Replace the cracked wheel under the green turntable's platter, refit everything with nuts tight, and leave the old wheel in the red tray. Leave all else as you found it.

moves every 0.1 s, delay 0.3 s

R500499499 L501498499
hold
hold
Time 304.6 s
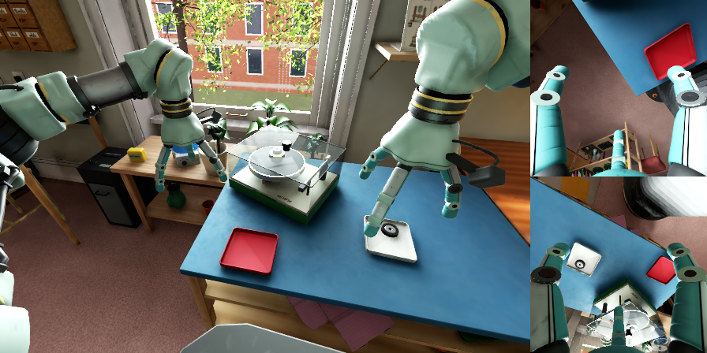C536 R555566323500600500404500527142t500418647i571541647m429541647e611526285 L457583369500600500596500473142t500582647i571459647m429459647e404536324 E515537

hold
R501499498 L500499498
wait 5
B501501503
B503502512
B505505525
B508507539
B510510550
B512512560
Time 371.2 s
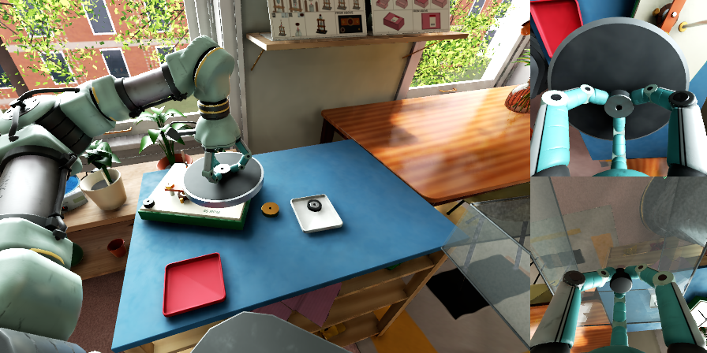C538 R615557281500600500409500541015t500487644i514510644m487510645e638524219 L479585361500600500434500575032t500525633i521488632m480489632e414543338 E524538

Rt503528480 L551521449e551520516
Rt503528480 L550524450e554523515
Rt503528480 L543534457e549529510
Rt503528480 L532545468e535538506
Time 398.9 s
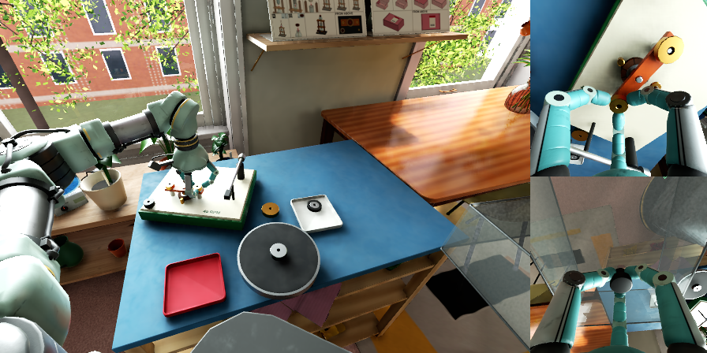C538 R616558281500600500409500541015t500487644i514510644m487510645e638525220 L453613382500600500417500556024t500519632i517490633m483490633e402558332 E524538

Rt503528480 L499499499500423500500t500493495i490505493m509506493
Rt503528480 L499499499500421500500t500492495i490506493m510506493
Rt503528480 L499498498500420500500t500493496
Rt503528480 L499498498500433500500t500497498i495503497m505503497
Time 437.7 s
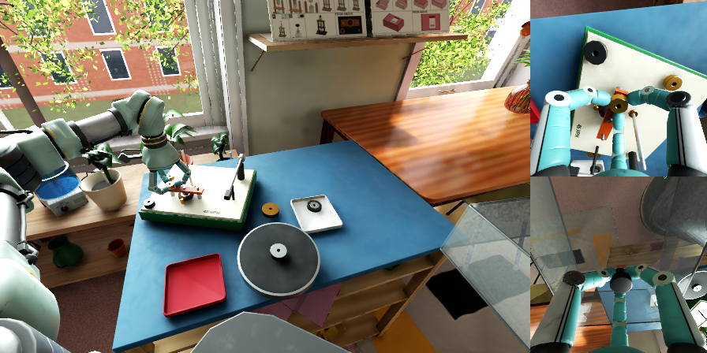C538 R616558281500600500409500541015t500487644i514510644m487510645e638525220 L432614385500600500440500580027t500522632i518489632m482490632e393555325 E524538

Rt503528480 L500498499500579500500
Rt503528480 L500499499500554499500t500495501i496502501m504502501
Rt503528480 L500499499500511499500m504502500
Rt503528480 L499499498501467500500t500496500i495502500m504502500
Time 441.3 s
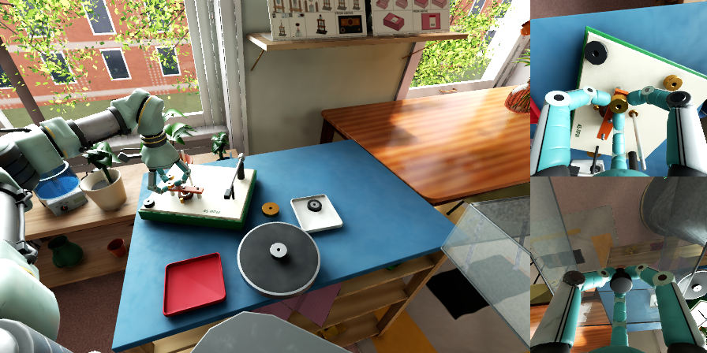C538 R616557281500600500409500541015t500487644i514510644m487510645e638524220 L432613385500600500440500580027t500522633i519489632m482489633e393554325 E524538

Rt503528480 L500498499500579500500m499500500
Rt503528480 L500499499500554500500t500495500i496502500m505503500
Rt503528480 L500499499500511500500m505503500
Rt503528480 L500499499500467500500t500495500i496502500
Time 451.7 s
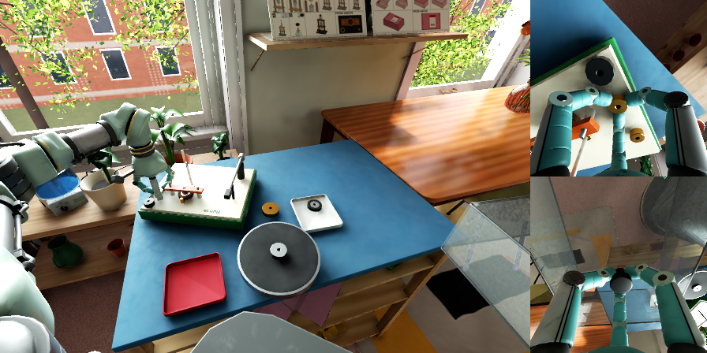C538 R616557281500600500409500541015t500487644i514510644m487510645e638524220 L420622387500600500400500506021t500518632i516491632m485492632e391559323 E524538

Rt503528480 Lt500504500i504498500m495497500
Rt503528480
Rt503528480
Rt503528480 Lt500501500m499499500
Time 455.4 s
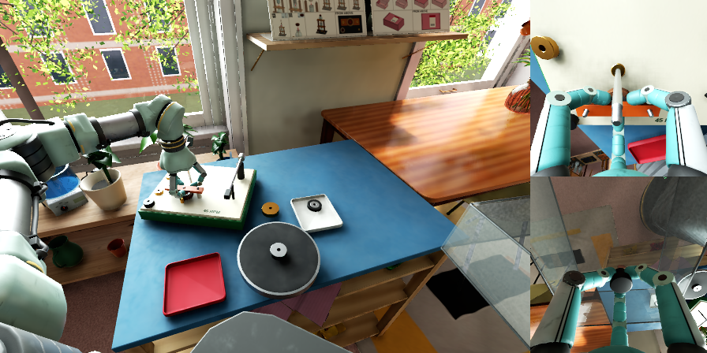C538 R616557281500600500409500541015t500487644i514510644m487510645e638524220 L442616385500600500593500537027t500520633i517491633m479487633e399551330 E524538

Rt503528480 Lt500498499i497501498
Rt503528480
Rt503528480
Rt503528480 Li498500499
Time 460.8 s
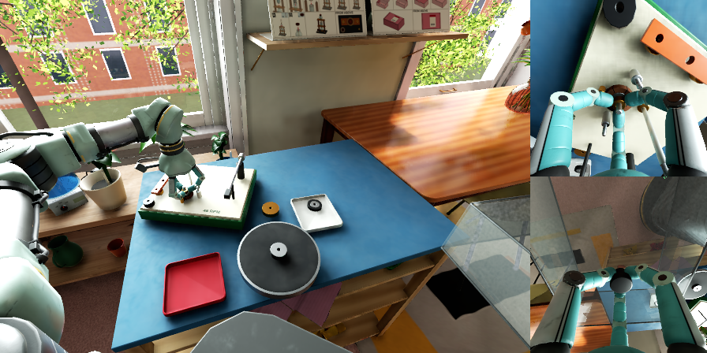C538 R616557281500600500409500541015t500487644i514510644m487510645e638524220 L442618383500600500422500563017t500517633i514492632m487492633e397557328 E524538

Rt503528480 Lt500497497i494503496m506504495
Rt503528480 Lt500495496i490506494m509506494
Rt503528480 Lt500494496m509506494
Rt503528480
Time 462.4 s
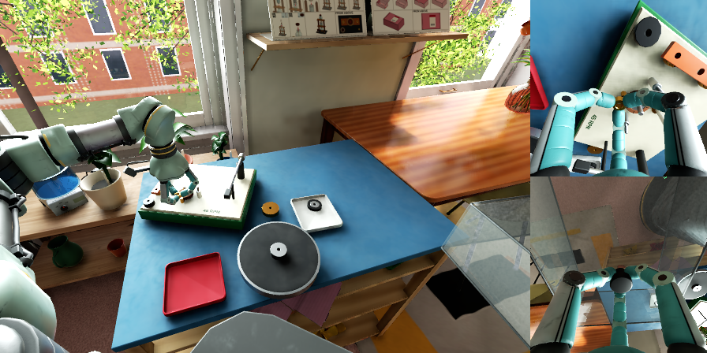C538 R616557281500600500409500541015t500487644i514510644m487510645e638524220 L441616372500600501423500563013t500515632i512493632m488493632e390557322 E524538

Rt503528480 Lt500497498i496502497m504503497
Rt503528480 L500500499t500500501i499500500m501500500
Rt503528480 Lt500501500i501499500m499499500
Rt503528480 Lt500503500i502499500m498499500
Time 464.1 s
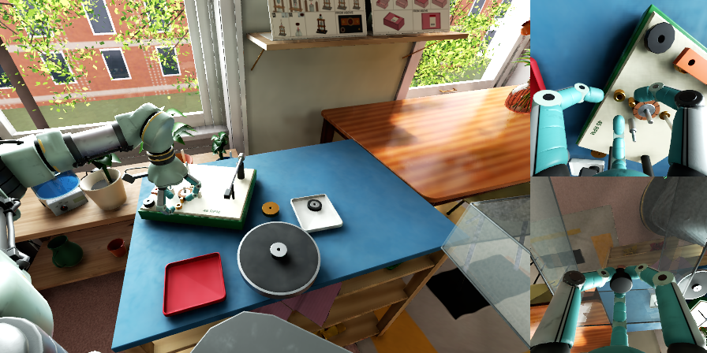C538 R616557281500600500409500541015t500487644i514510644m487510645e638524220 L440612371500600500423500564048t500532634i528484633m472484633e389555322 E524538

Rt503528480 L502462521500540500500
Rt503528480 L502467523500543500500
Rt503528480 L502484521500540500500
Rt503528480 L502510518500535500500
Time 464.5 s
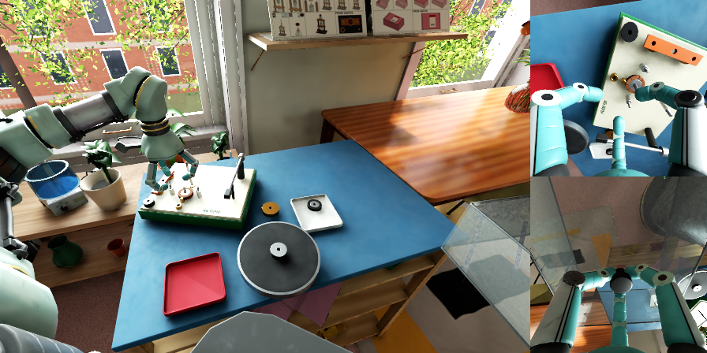C538 R616557281500600500409500541015t500487644i514510644m487510645e638524220 L441597374500600500439500580049t500533634i528484633m472484633e392550324 E524538

Rt503528480 L501537513501525500500
Rt503528480 L500558507
Rt503528480 L500566503501507500500
Rt503528480 L499565500e501525502
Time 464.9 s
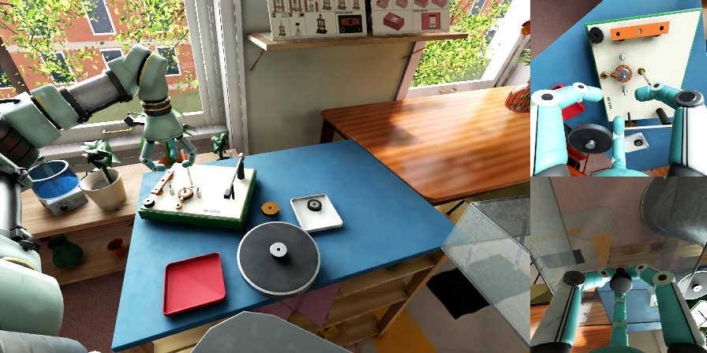C538 R616557281500600500409500541015t500487644i514510644m487510645e638524220 L442592382500600499481501598049t500533634i528484634m472484633e397546328 E524538

Rt503528480 L500555499
Rt503528480 L500540498
Rt503528480 L500526498t500495499i496502499m504502499
Rt503528480 L500514499
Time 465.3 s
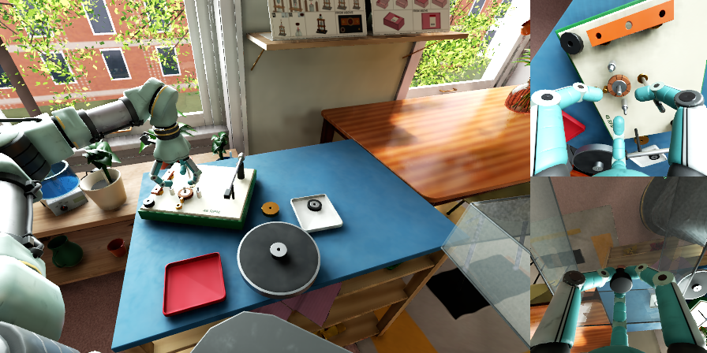C538 R616557281500600500409500541015t500487644i514510644m487510645e638524220 L442609383500600500490500600049t500533634i528484634m472484633e397552328 E524538

Rt503528480
Rt503528480 Lt500503501i495503500m504503500
Rt503528480 Lm500501500
Rt503528480 Lt500502500i499501499m501501499
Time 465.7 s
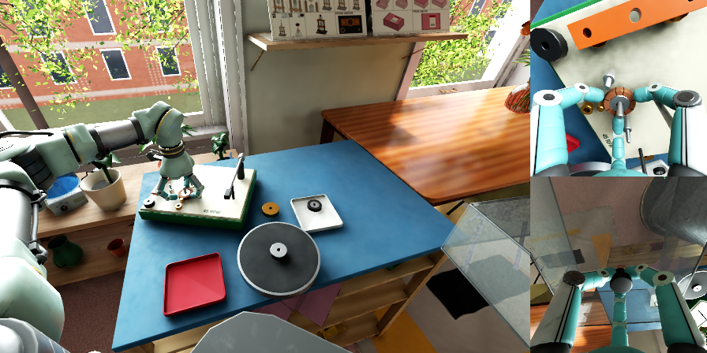C538 R616557281500600500409500541015t500487644i514510644m487510645e638524220 L442620383500600500490500600043t500529633i526485633m475485633e397556328 E524538

Rt503528480 Lt500497499i496502497m504503497
Rt503528480 Lt500494497i492504495m508506495
Rt503528480 Lt500494497i491505495m509506495
Rt503528480 Lt500496498
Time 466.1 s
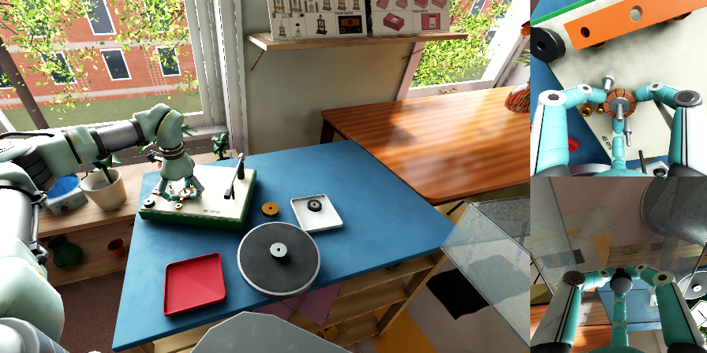C538 R616557281500600500409500541015t500487644i514510644m487510645e638524220 L442621383500600500490500600042t500532633i523487633m476485633e397557328 E524538

Rt503528480
Rt503528480 L500495500
Rt503528480 L500491500
Rt503528480 L500480500
Rt503528480 L500465500
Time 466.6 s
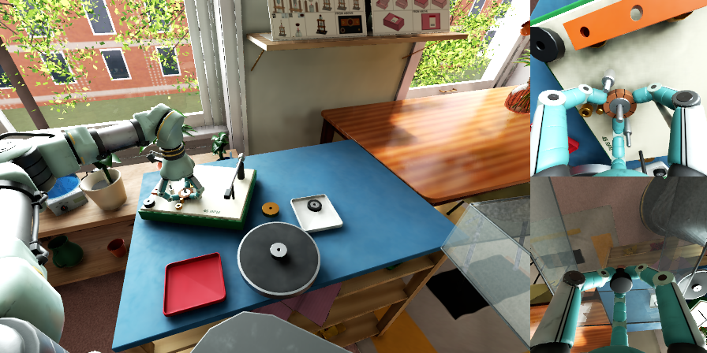C538 R616557281500600500409500541015t500487644i514510644m487510645e638524220 L442621383500600500490500600039t500529632i523487632m477486632e397557328 E524538

Rt503528480 L500449500
Rt503528480 L500434500
Rt503528480 L502427496500502500500
Rt503528480 L503426488499504500500t500497499i494503497m507503497
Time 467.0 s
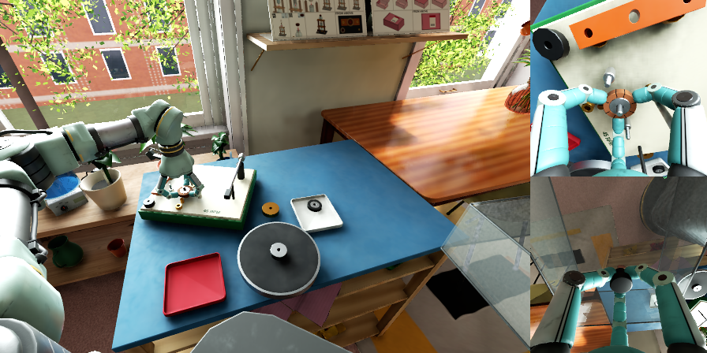C538 R616557281500600500409500541015t500487644i514510644m487510645e638524220 L442617383500600500490500600039t500529632i523487632m477486632e397555328 E524538

Rt503528480 L508442473499510500500t500498500i495502498m506502498
Rt503528480 L512469456499517500500
Rt503528480 L517497441499523500500t500497499
Rt503528480 L519516433499527500500
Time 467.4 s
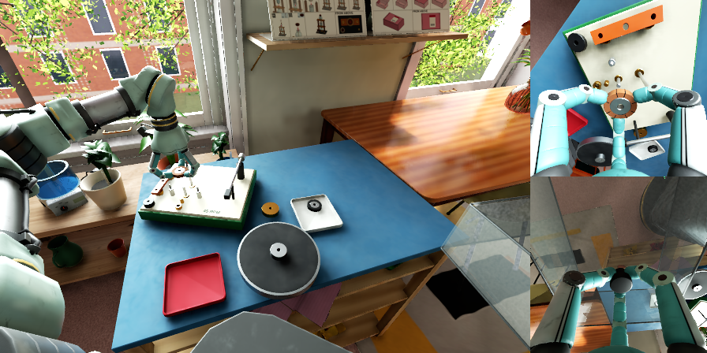C538 R616557281500600500409500541015t500487644i514510644m487510645e638524220 L442598383500600500492500600039t500530632i522488632m477487631e397547328 E524538

Rt503528480 L520524429499529500500
Rt503528480 L520527428499529500500t500496498i493502497m507503497
Rt503528480 L520528428499529500500t500495498i493503496m508504496
Rt503528480 L521528428499529500500i492503496m509504496
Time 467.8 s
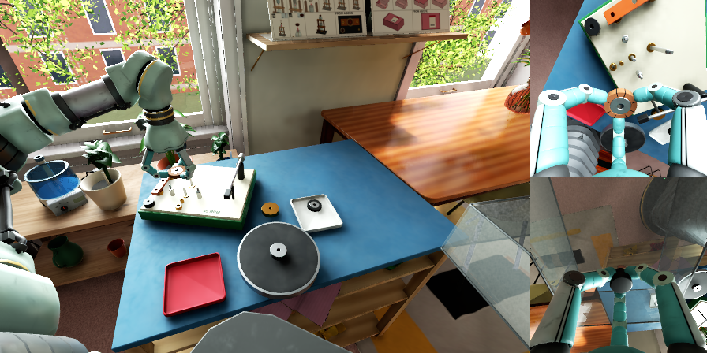C538 R616557281500600500409500541015t500487644i514510644m487510645e638524220 L447592368500600500512500599040t500530633i523488632m476486632e393545324 E524538

Rt503528480 L520529429499529499500
Rt503528480 L520532430498528499500
Rt503528480 L517540439498525499500
Rt503528480 L513552453498519499500e506518507
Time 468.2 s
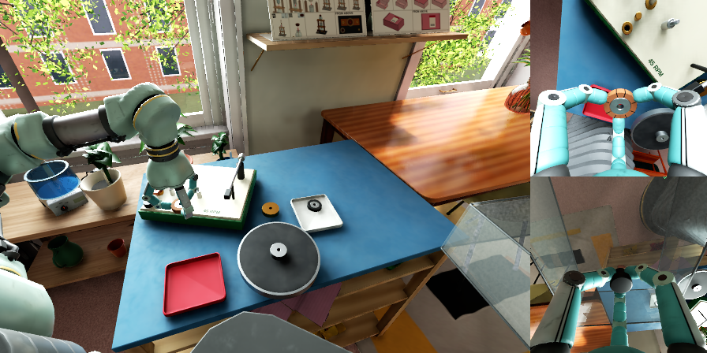C538 R616557281500600500409500541015t500487644i514510644m487510645e638524220 L453600347499600500541501591039t500530633i522488631m477486632e389549321 E524538

Rt503528480 L508559470499512499500e506520506
Rt503528480m545476446 L504560483
Rt503528480 L501550492
Rt503529480 L500536496
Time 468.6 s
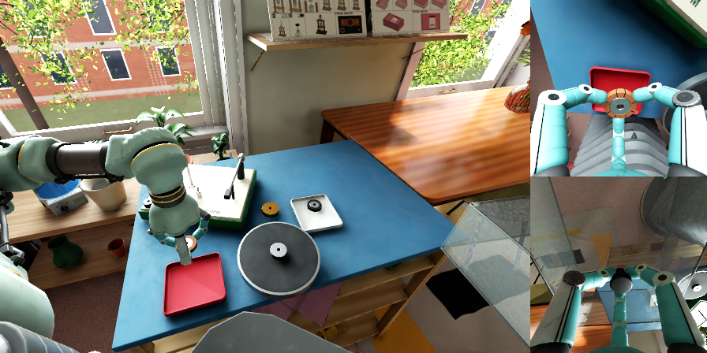C538 R616557281500600500409500541015t500487644i514510644m487510645e638524220 L459612328499600499564502577039t500530633i522488631m477486632e389553321 E524538

Rt503529480 L499522498
Rt503529480 L499511499t500496498i494503497m507503497
Rt503528480 Lt500498499i497501499m504502499
Rt503528480 L499500499t500500501i499500500m501500500
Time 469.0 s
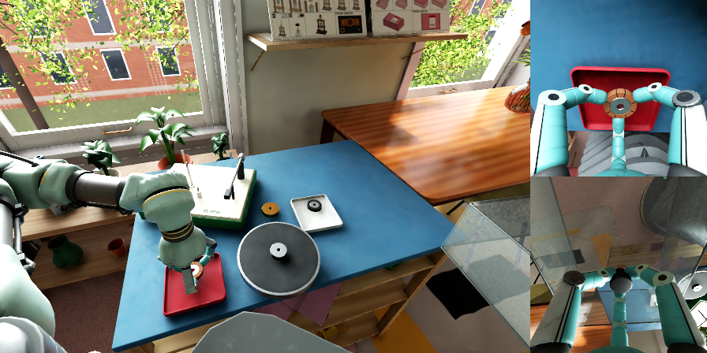C538 R616557281500600500409500541015t500487644i514510644m487510645e638524220 L460629324500600498568502573039t500530633i522488631m477486632e390559322 E524538

Rt503529480 Lt500502500i501499500m499499500
Rt503529480 Lt500503500i502499500m498499500
Rt503528480 Lt500504501i503498500m497499500
Rt503528480 Lm498499500
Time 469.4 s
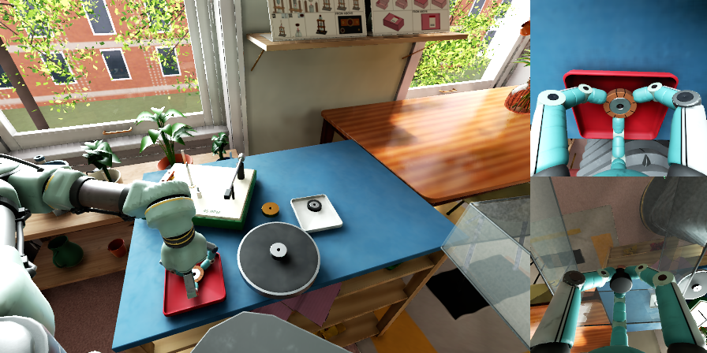C538 R616557281500600500409500541015t500487644i514510644m487510645e638524220 L460632324500600498568502573041t500530633i523487632m476486632e390561322 E524538

Rt503528480 Lt500501500
Rt503529480 Lt500501500
Rt503528480
Rt503528480 Li501499500
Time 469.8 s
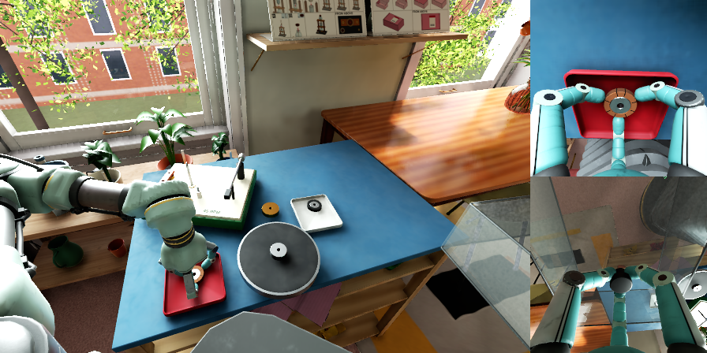C538 R616557281500600500409500541015t500487644i514510644m487510645e638524220 L460632324500600498568501573047t500533633i526485632m473485632e390561322 E524538

Rt503528480 L500497499t500501501i502499501m499499501
Rt503528480 L501488500
Rt503528480 L503478502t500501502
Rt503528480 L513466509t500500501i501499501m499500501
Rt503528480 L525460517t500499500
Rt503528480 L540467527500499500500m499500501
Rt503528480 L551478534
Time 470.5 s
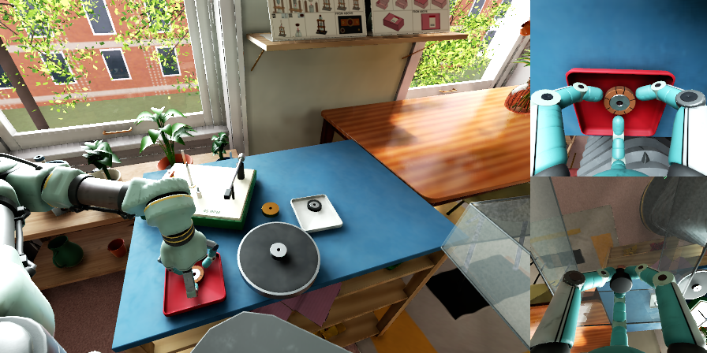C538 R616557281500600500409500541015t500487644i514510644m487510645e638524220 L460628324500600498568502573050t500535635i528484633m472484633e391559323 E524538

Rt503528480 L558489539
Rt503528480 L561494541501498500500
Rt503528480 L561497542e563496534
Rt503528480i454475436 L561498542
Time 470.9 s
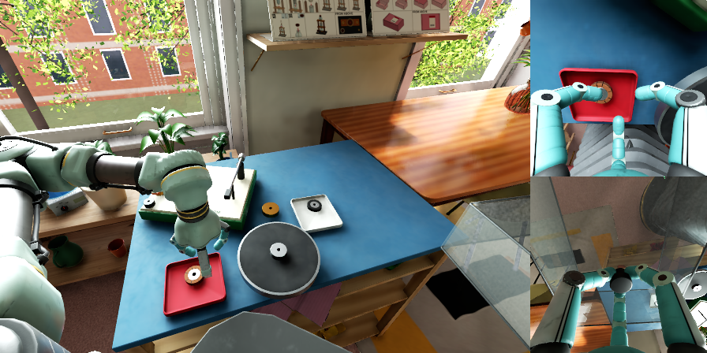C538 R616557281500600500409500541015t500487644i514510644m487510645e638524220 L470620331500600498568502574051t500534634i529484634m471484634e400556330 E524538

Rt503528480 L561498542501498500500
Rt503528480i454475437m546477447 L561499541
Rt503528481i454476438 L561499541501498499500
Rt503528481 L561499542
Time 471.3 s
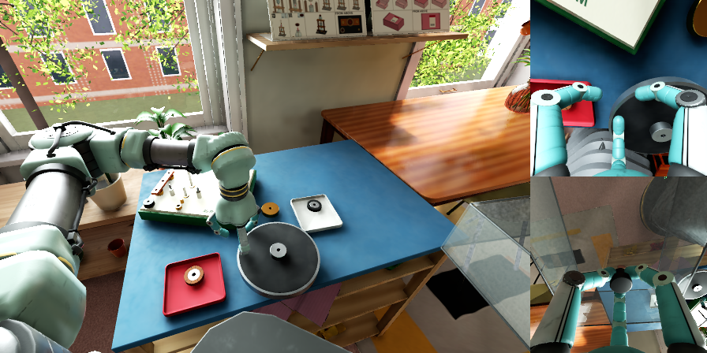C538 R615557281500600500409500541015t500487644i514510644m487510645e638524220 L488619344499600498566502575051t500534634i529484634m471484634e418555341 E524538

Rt503528480 L561498542
Rt503528480 L561498542501499499500
Rt503528480 L561498542502498500500
Rt503528480 L561499542
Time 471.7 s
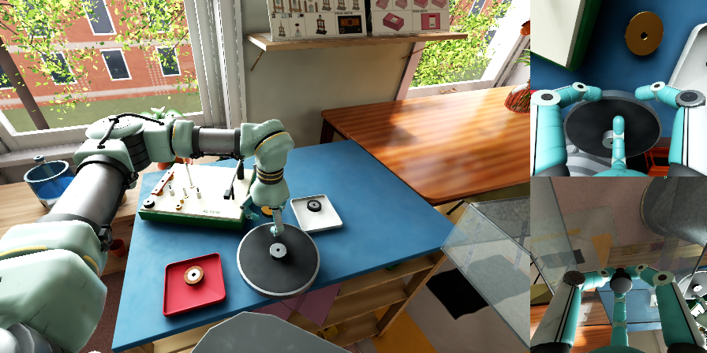C538 R615558281500600500409500541015t500487644i514510644m487510645e638525220 L507619357499600498565502576051t500534634i529484634m471484634e437555346 E524538

Rt503528481 L559500541502498500500
Rt503528480 L554502537
Rt503528480 L540507528501499499500
Rt503528480 L525512518
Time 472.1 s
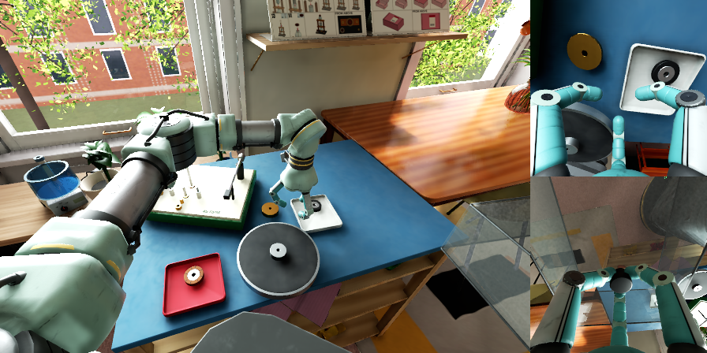C538 R615558281500600500409500541015t500487644i514510644m487510645e638525220 L526619369499600499564501577051t500534634i529484634m471484634e459554347 E524538

Rt503528480 L511512509
Rt503528481
Rt503528481
Rt503528480
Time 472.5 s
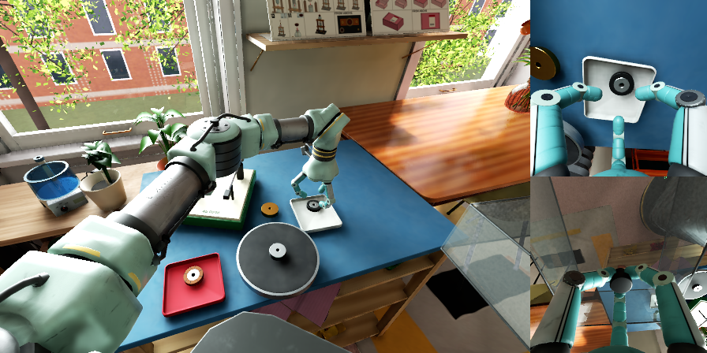C538 R615558281500600500409500541015t500487644i514510644m487510645e637525220 L540621379499600499563501578051t500534634i529484634m471484634e479555344 E524538

Rt503528480
Rt503528480
Rt503528480
Rt503528481
Rt503528481
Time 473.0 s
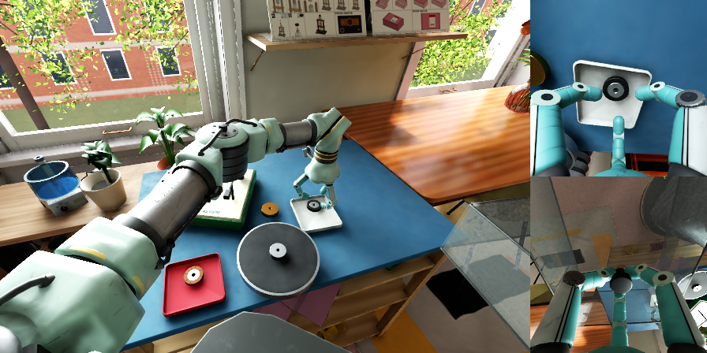C538 R615558281500600500409500541015t500487644i514510644m487510645e638525220 L542623380500600500563500578051t500534634i529484634m471484634e481557343 E524538

Rt503528480 L497498499
Rt503528480
Rt503528480
Rt503528481
Rt503528481
Rt503528480
Rt503528480
Rt503528480 L497499499500504500500
Rt503528481 L494499500500511500500
Rt503528481 L493505501500514500500
Rt503528480 L494514501
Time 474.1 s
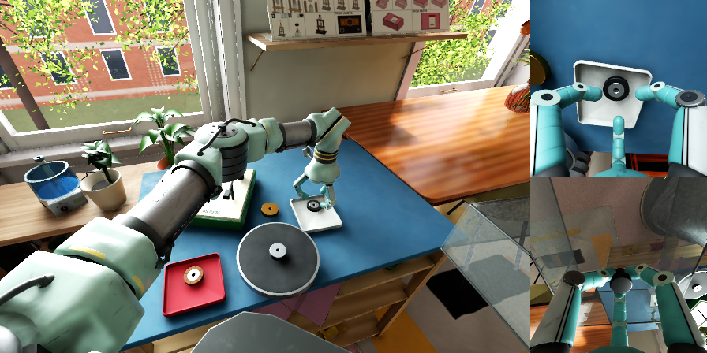C538 R615558281500600500409500541015t500487644i514510644m487510645e638525220 L541623380500600500563500578051t500534634i529484634m471484634e481557343 E524538

Rt503528480 L496522500
Rt503528480 L497524499
Rt503528481 L498519499t500495498i496502499m504502498
Rt503528481 L498512499
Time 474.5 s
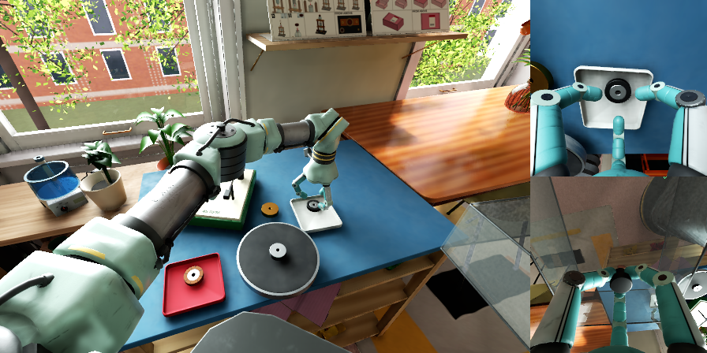C538 R615558281500600500409500541015t500487644i514510644m487510645e638525220 L540624381500600500571500570051t500534634i529484634m471484634e480557343 E524538

Rt503528480 L498507498i496502499
Rt503528480 Li495503500m505503500
Rt503528480 Lt500502501i498502499m502501499
Rt503528481 Lt500499500i495503497m506503497
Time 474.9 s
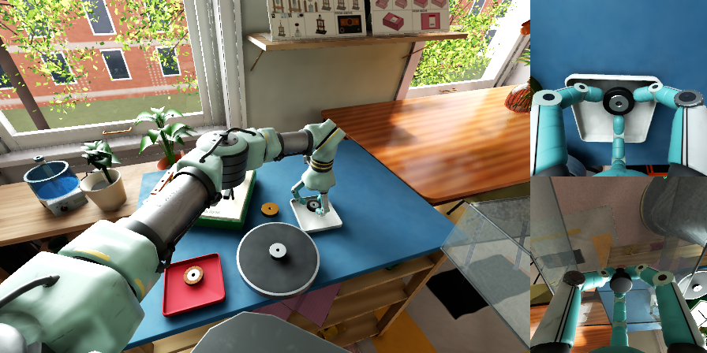C538 R615558281500600500409500541015t500487644i514510644m487510645e638524220 L540631381500600500572500569044t500530633i526485633m474485633e481561343 E524538

Rt503528481 L499499499t500495499i491504495m508505495
Rt503528480 Lt500494498m508505496
Rt503528480 Li492504496
Rt503528481 Li493505496
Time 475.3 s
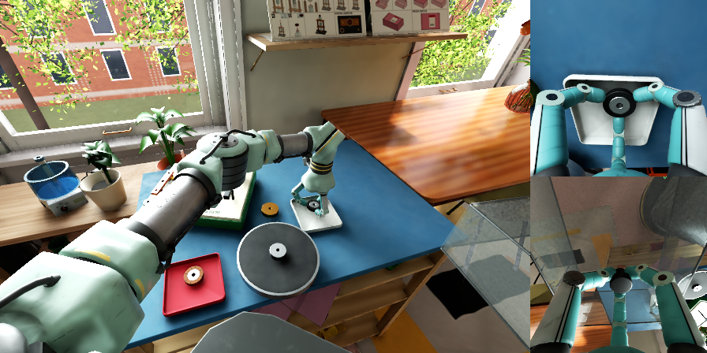C538 R615557281500600500409500541015t500487644i514510644m487510645e638525220 L540632381500600500572500569041t500530633i524487632m476486632e481562343 E524538

Rt503528481
Rt503528480 L498496499
Rt503528480 L498492499
Rt503528480 L498482499
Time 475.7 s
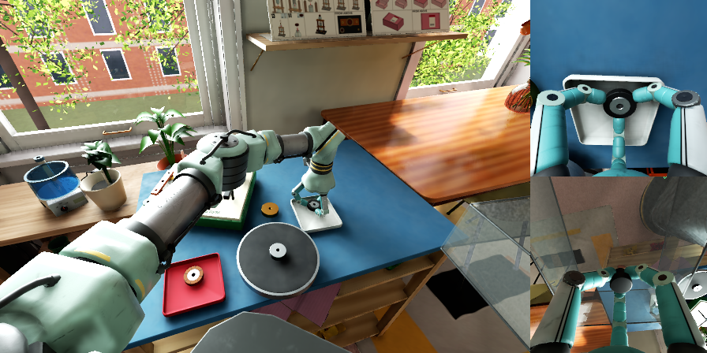C538 R615558281500600500409500541015t500487644i514510644m487510645e638525220 L540632381500600500572500569040t500530633i523487632m476487632e481562343 E524538

Rt503528481 L498469499
Rt503528481 L498454499
Rt503528480 L498440499t500494497i494504497
Rt503528480 L492432499
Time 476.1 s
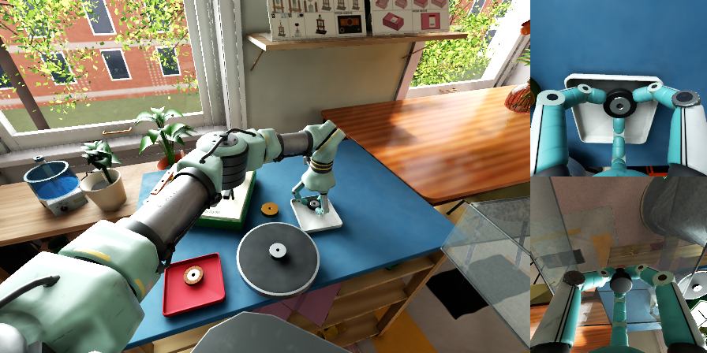C538 R615558281500600500409500541015t500487644i514510644m487510645e638524220 L540629381500600500572500569040t500530633i523487632m476487632e480560343 E524538

Rt503528481 L482431498500499500500
Rt503528481 L466440498500497500500
Rt503528480 L449455499500494500500
Rt503528480 L436472500500492500500
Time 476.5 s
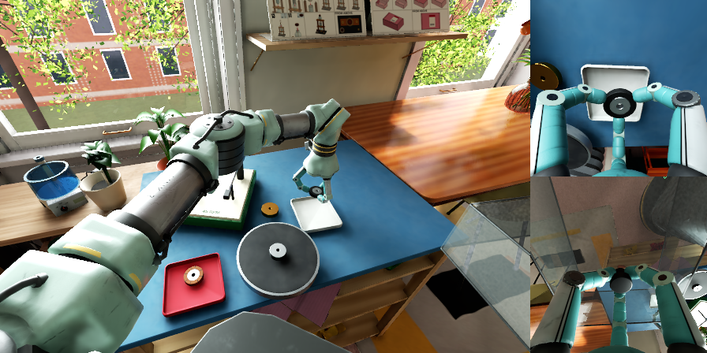C538 R615558281500600500409500541015t500487644i514510644m487510645e638525220 L540615381500600500572500569040t500530633i523487632m476487632e479551344 E524538

Rt503528481 L428485500500491500500e432495506
Rt503528481 L424493499500491500500i494505497m507506496
Rt503528480 L423496499500491500500
Rt503528480 L423498499499490500500
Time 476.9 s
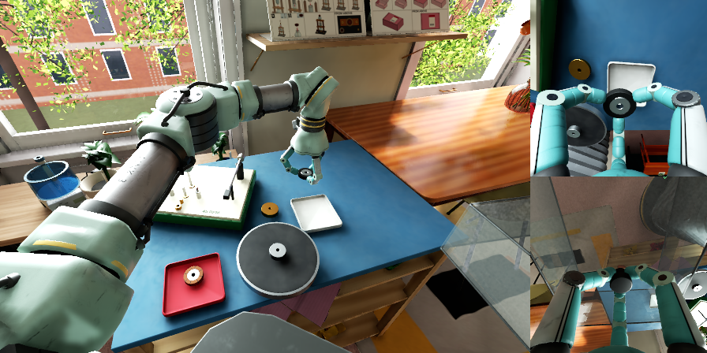C538 R615558281500600500409500541015t500487644i514510644m487510645e637525220 L528600381500600500569500572040t500530633i523487632m476487632e466541346 E524538

Rt503528481 L423499499499490500500
Rt503528481 L423500500499490500500
Rt503528480 L423499500500491500500
Rt503528480 L423499500500491500500
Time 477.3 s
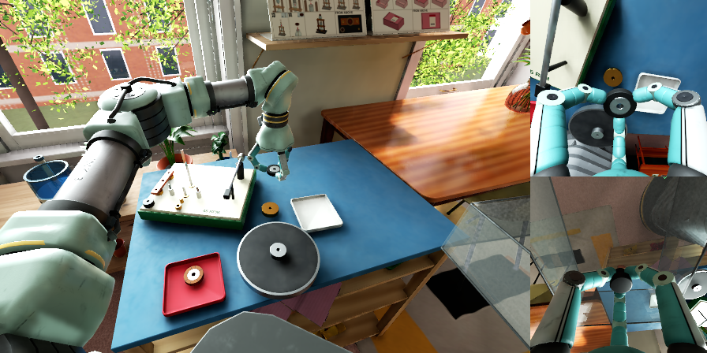C538 R615557281500600500409500541015t500487644i514510644m487510645e638524219 L505598382500600501562500579040t500530633i523487632m476487632e444541346 E524538

Rt503528481 L423498499500491500500
Rt503528481 L423499499500491500500t500494497i495505498m506505497
Rt503528480 L423499499500491500500
Rt503528480 L425499499500491500500
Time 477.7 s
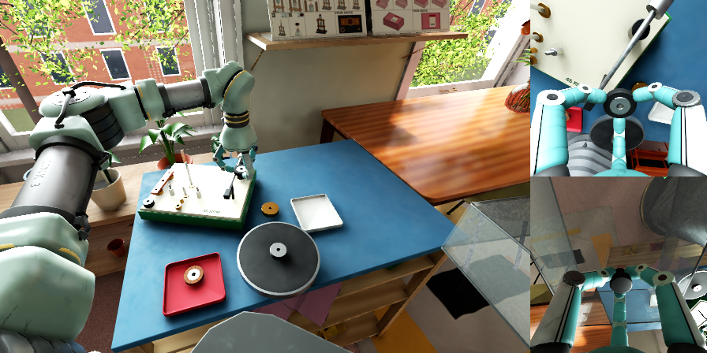C538 R615557281500600500409500541015t500487644i514510644m487510645e638524220 L483598382500600500554500584040t500530633i523487632m476487632e424541342 E524538

Rt503528481 L427499500500491500500
Rt503528481 L437501499500492500500
Rt503528480 L452504499500494501500
Rt503528480 L470505499500496501500
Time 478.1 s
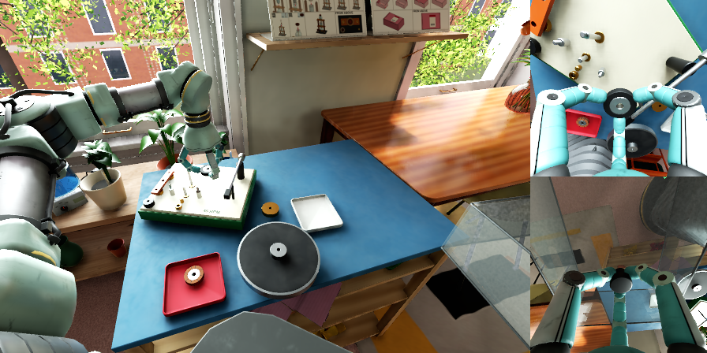C538 R616557281500600500409500541015t500487644i514510644m487510645e638524220 L460598382500600500545499589040t500530633i524487632m476487632e407542334 E524538

Rt503528481 L484504499
Rt503528481
Rt503528480
Rt503528480
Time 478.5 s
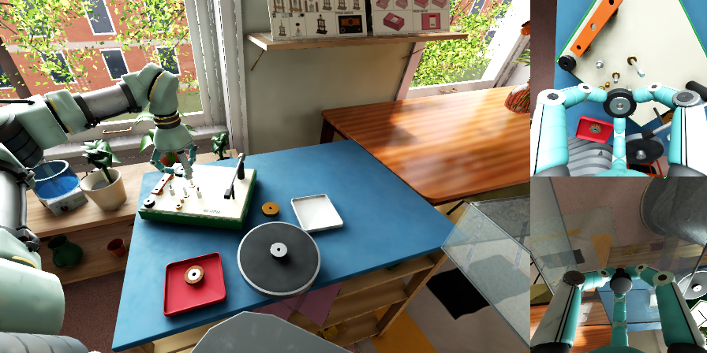C538 R616557281500600500409500541015t500487644i514510644m487510645e638524220 L443599383500600500539500592040t500530633i524488632m476488632e398544328 E524538

Rt503528481
Rt503528481
Rt503528480
Rt503528480
Rt503528481 L501499499
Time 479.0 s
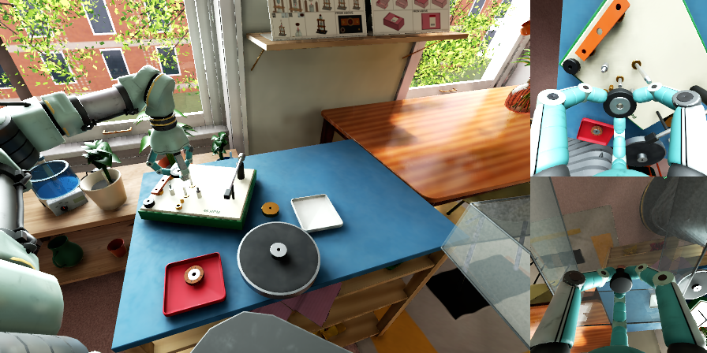C538 R616557281500600500409500541015t500487644i514510644m487510645e638524220 L441600383500600500538500593040t500530633i524488632m476488632e397544327 E524538

Rt503528481
Rt503528480 L501499499
Rt503528480
Rt503528480
Rt503528481 L500498499
Rt503528481
Rt503528480 L500499499
Rt503528480 L500507499
Rt503528480 L500516499
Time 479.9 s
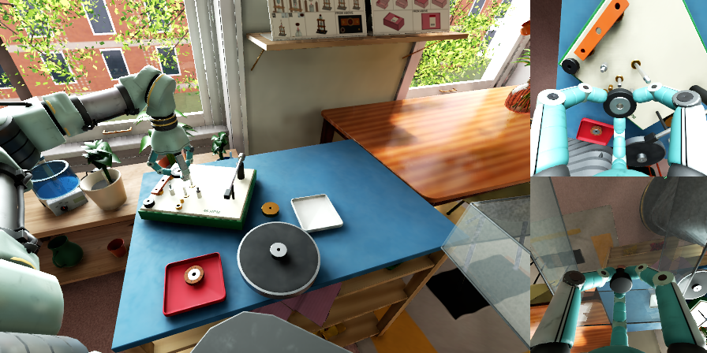C538 R616557281500600500409500541015t500487644i514510644m487510645e638524220 L442600383500600500538500593040t500530633i524488632m476488632e397545328 E524538

Rt503528481 L500526498t500493496i494503498m506505498
Rt503528481 L499530499500500499500
Rt503528480 L499527498
Rt503528480 L500521499
Rt503528481 L500514498t500496498i496503498m506505497
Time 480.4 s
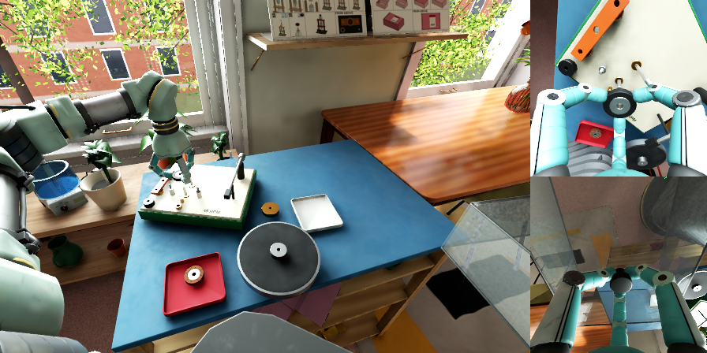C538 R616557281500600500409500541015t500487644i514510644m487510645e638524220 L442604383500600500538500593040t500529632i524488632m475487632e397546328 E524538

Rt503528481 L500509499t500497499i498502499m505504498
Rt503528480
Rt503528480 L499502499
Rt503528481 Lt500496499i496503498m506504497
